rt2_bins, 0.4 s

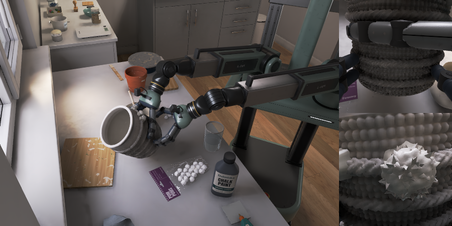R 646 -502 172, 72 -14 -68, -37 -90 -21, 126, tips 0 -78 143, 12 83 141, -12 84 140. L 617 -438 167, 35 -75 -57, -76 -58 29, 94, tips 0 56 146, 12 -54 146, -12 -56 147. Camera 1303 -96 853, -72 -30 -62, -41 91 3

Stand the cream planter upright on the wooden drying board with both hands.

0 147 97 115 110 87 141 0 128 128 128 128 128 128 128 128 128 149 95 106 112 87 139 96 128 128 128 128 128 128 128 128 128
